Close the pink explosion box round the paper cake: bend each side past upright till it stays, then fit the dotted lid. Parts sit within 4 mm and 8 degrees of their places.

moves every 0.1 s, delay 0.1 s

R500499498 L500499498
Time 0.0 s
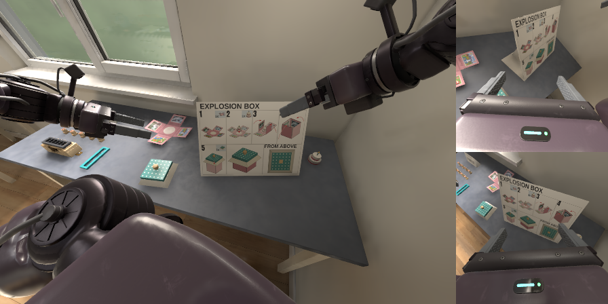C547 R545544328468573560588500547110e576481208 L445567337576556533555472422110e390566250 E537547

B500503501
B500509504
B499518508
B498527512
R496500501 B498536515
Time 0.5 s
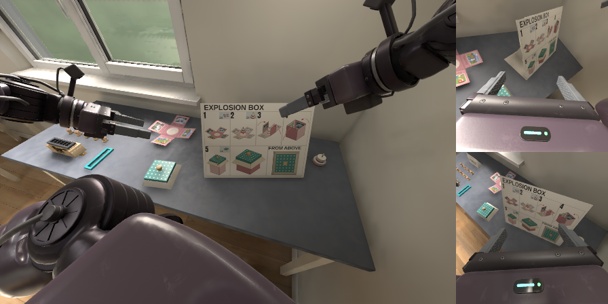C547 R544544328467573560588500547110e574481209 L445566337575557533555472422110e389566250 E537547

B498542518
B497548521
B496552522
B496555523
B496556524
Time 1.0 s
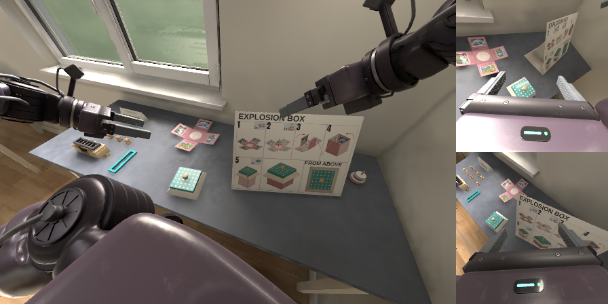C547 R545544328468573560588500547110e575481208 L445567337576557533555471422110e390566250 E537547

B496556525
B497555524
B497551522
B497547520
B497542518
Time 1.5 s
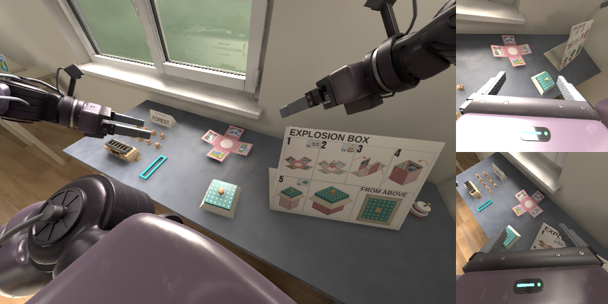C547 R545544328468573560588500547110e576481207 L446567337576556533555471422110e391566249 E537547

B498535515
B499527512
B499519509
B499510505
hold
